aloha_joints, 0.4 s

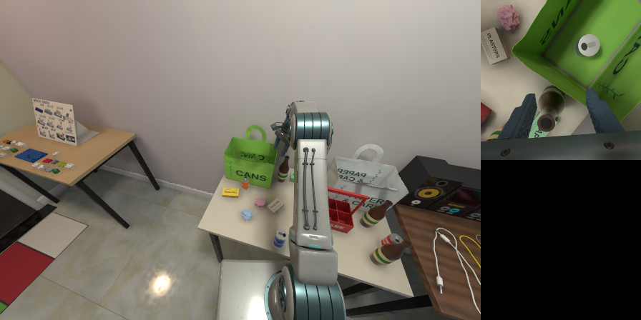R joints 3 49 -9 66 17 73 49, 679 -48 955, -9 19 -98, 90 43 0, 58. Torso joints 513. Base. Head 1 44. Camera 5 151 1528, 72 1 -69, 2 -100 0
[0.056, 0.857, -0.157, 1.148, 0.301, 1.275, 0.852, 0.53, 0.513, 0.000, 0.000, 0.000, 0.016, 0.767]

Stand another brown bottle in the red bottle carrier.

[0.140, 0.907, -0.122, 1.036, 0.219, 1.383, 0.564, 0.53, 0.513, 0.000, 0.000, 0.000, 0.016, 0.767]
